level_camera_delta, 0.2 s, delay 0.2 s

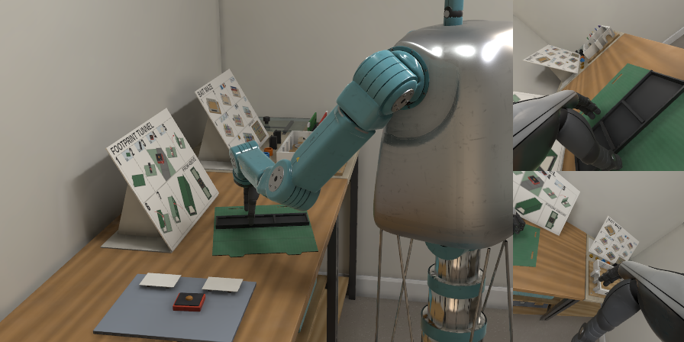R 332 481 1961, 0 100 0, -72 0 69, 96, tips 15 -12 123, 21 106 124, 4 106 125. L -33 701 1754, -3 100 2, 2 2 -100, 80, tips 15 1 124, 21 -94 126, 4 -94 126. Base. Camera 733, -1 32 95, 100 3 0

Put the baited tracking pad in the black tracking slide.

R500500500 L481478435499503500491t500495500i500503500m500504500 B500500500
